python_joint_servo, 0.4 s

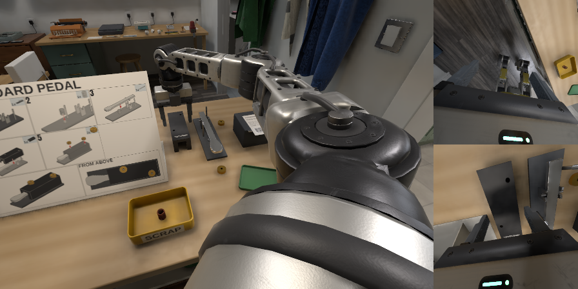R joints 76 62 -75 58 -97 89 -140, 486 -521 68, 0 0 -100, -70 -71 0, 76. L joints 132 43 -102 107 -56 98 -117, 367 168 315, 0 0 -100, 0 -100 0, 110. Torso joints 386. Base. Head -61 40. Camera 81 -74 449, 37 -67 -64, -87 -49 0
right.servo_j([1.319, 1.091, -1.306, 1.017, -1.686, 1.548, -2.450])
right.gripper.move(0.076)
left.servo_j([2.305, 0.758, -1.776, 1.867, -0.978, 1.716, -2.043])
left.gripper.move(0.110)
torso.move(0.386)
base.move(0.000, 0.000, 0.000)
head.move(-1.064, 0.697)

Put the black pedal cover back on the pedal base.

right.servo_j([1.260, 1.072, -1.313, 0.989, -1.680, 1.478, -2.460])
